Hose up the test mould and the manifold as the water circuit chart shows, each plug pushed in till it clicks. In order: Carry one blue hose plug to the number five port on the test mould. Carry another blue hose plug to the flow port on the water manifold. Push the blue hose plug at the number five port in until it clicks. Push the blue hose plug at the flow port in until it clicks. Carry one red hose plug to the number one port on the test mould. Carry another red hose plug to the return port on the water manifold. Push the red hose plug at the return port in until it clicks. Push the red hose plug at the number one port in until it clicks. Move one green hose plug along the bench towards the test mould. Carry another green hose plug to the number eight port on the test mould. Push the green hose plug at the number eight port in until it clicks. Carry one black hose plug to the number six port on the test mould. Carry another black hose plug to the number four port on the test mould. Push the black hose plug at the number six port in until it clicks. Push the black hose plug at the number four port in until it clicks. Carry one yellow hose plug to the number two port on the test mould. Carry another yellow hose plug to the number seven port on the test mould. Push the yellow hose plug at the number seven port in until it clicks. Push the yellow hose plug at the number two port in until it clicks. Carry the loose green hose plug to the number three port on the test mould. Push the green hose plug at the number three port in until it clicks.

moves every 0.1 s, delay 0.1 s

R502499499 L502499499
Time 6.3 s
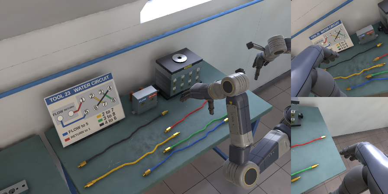C542 R641713536490599494526508596096t515488623i521606624m504606625r487607622l472604602e713673533 L555691453500599514574509433096t515512623i521394624m504394625r487393622l472396602e584707386

Lm500502500
Li498500500m500519499r500511501l500502501
Li496500500m500544485r500542494l502524507
Li495500500m502555462r502563467l506554496
Lm502541456r503551448l507561468
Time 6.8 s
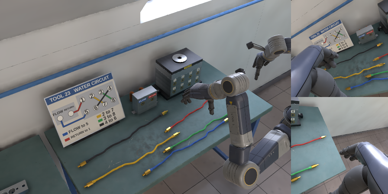C542 R641713536490599494526508596096t515488623i521606624m504606625r487607622l472604602e713673533 L555691453500599514574509433092t515512623i519394624m504416623r487409622l472402605e584707386

Li498500500m502518469l505539455
Ll501511465
Lm500501494l500499484
Lm500500495r500499495l500499494
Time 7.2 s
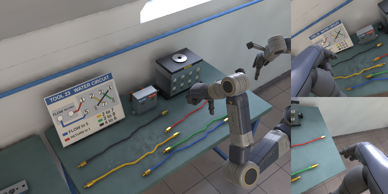C542 R641713536490599494526508596096t515488623i521606624m504606625r487607622l472604602e713673533 L555691453500599514574509433071t515512623i516395624m506457579r490460571l478462564e584707386

Rm500498500 Ll501500497
Ri498500500m500481499r500489501l500498501
Ri496500500m500456485r500458494l502476507 Lr500500499
Ri495500500m502445462r502437467l506446496
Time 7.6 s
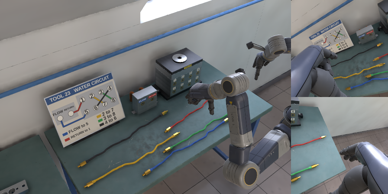C542 R641713536490599494526508596096t515488623i521606624m504601625r487604622l472604603e713673533 L555691453500599514574509433072t515512623i516395624m506456574r490459567l479461560e584707386

Rm502459456r503449447l507439468
Ri498500500m502482469r502476456l505461455
Rl501489465
Rm500499494r500500496l500501484
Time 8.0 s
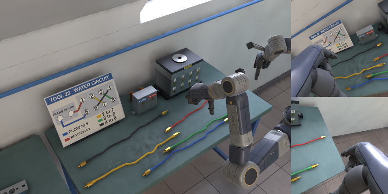C542 R641713536490599494526508596071t515488623i516604624m506544580r490539572l479538570e713673533 L555691453500599514574509433072t515512623i516395624m506456574r490460566l479461560e584707386

Rm500500495r500500498l500501494
R501500499r500501496l501500497
R500502499499499501500
R499504498498498502500r500500498
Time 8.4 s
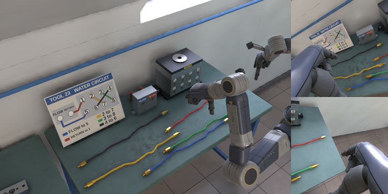C542 R640713536490599494526509596072t515488623i516605624m506544574r490540567l479539560e713673533 L555691453500599514574509433072t515512623i516395624m506456574r490460566l479461560e584707386

R497506497497498502500r500500499
R495509496496497503500e500502501
R493512494495495505500e504502503
R491514492493494506500e505505504
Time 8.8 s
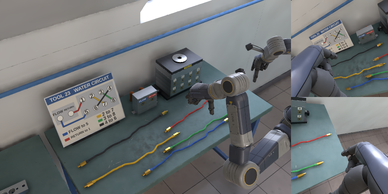C542 R638717534486598488521515597072t515488623i515605624m506544574r490540566l479539560e714674534 L555691453500599514574509433072t515512623i516395624m506456574r490460566l479461560e584707386

R490516490492494507500e505508505
R489516488491494508500e505509505
R488517486489494509500e507509506
R486517483487493511500e508509506
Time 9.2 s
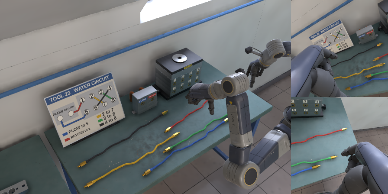C542 R632724529478594474510529595072t515488623i515605624m506544574r490540566l479539560e716677536 L555691453500599514574509433072t515512623i516395624m506456574r490460566l479461560e584707386

R485515480486493512500e509512507
R486513478485494513500e510513507
R485511476484494515500e511514507
R485507475483495517500e512515507
